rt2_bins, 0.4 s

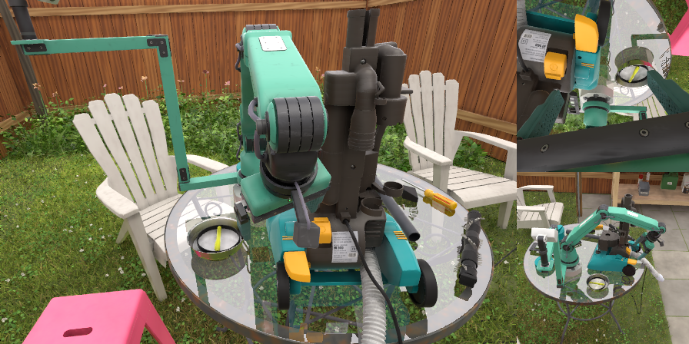R 442 -65 228, -51 8 -86, 14 -98 -17, 110. Camera 826 -182 502, -88 19 -43, 23 97 -4

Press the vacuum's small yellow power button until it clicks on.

0 134 119 135 130 128 128 1
